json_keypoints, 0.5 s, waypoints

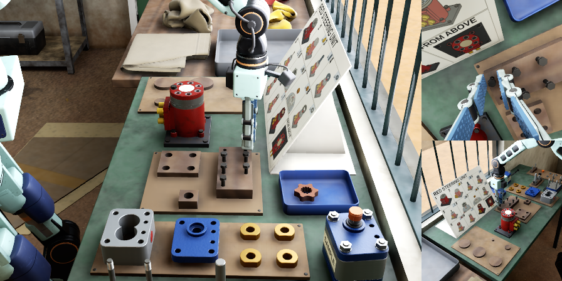R 597 -110 888, -1 1 -100, -42 -91 -1, 22. Base. Camera 314 -1095 1527, 16 83 -53, 98 -21 -2
{"arm": {"points": [598.3, -111.7, 1008.4, 606.0, -91.0, 888.6, 588.3, -129.6, 888.3]}, "base": [0.0, 0.0, 0.000]}

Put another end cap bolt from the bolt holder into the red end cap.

{"arm": {"points": [598.2, -110.7, 1005.8, 603.1, -97.4, 885.9, 592.2, -121.6, 885.7]}, "base": [-0.1, 0.1, 0.000]}
